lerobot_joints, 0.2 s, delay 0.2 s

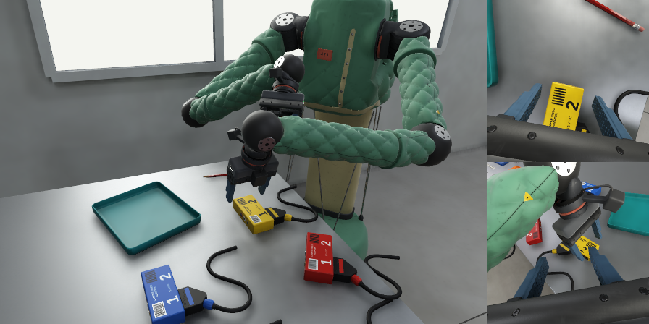R joints 57 22 -55 116 -157 90 51, 805 41 180, 76 19 -62, 25 -97 0, 64. L joints 67 18 -58 73 -100 100 -77, 902 10 51, -20 -28 -94, -81 58 0, 80. Torso joints 639. Camera 1555 358 524, -78 -43 -46, -49 87 2
{"right_j1.pos": 56.8, "right_j2.pos": 22.4, "right_j3.pos": -54.6, "right_j4.pos": 116.2, "right_j5.pos": -157.0, "right_j6.pos": 90.4, "right_j7.pos": 50.7, "right_grip.pos": 58, "left_j1.pos": 66.6, "left_j2.pos": 18.4, "left_j3.pos": -57.8, "left_j4.pos": 72.7, "left_j5.pos": -99.7, "left_j6.pos": 100.5, "left_j7.pos": -77.4, "left_grip.pos": 73, "t1.pos": 638.6}

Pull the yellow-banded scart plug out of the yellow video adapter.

{"right_j1.pos": 56.8, "right_j2.pos": 22.4, "right_j3.pos": -54.6, "right_j4.pos": 116.2, "right_j5.pos": -157.0, "right_j6.pos": 90.4, "right_j7.pos": 50.7, "right_grip.pos": 58, "left_j1.pos": 65.5, "left_j2.pos": 18.3, "left_j3.pos": -58.6, "left_j4.pos": 71.8, "left_j5.pos": -100.4, "left_j6.pos": 98.9, "left_j7.pos": -78.5, "left_grip.pos": 65, "t1.pos": 638.6}
